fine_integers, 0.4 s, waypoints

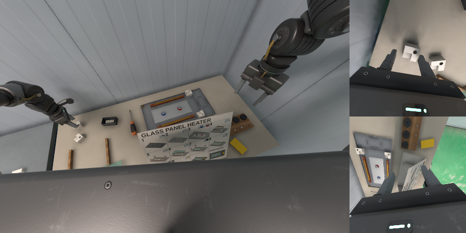R 388 -299 1199, 0 0 -100, -79 -62 0, 70. L 485 605 899, 0 0 -100, -82 -58 0, 58. Base. Camera 117 -4 1551, 49 -3 -87, -6 -100 0
38777,-29907,119871,-28223,13689,1,6958,48527,60503,89946,-27856,14454,-47,5800,0,0,0

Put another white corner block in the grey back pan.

38762,-29916,119873,-28222,13689,-1,6958,47717,59997,88146,-27756,14697,58,5800,-2,0,-1
